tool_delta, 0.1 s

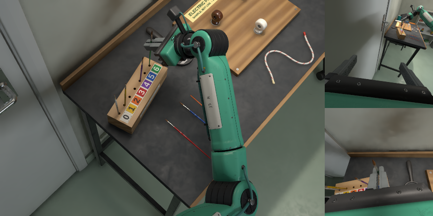R 22 910 591, -66 65 39, 51 0 86, 4. L -606 829 -36, 42 35 84, 89 3 -46, 110. Camera 1083, 6 91 40, 100 -6 0

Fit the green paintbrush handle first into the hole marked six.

R491500508500500500496 L500500500500500500500
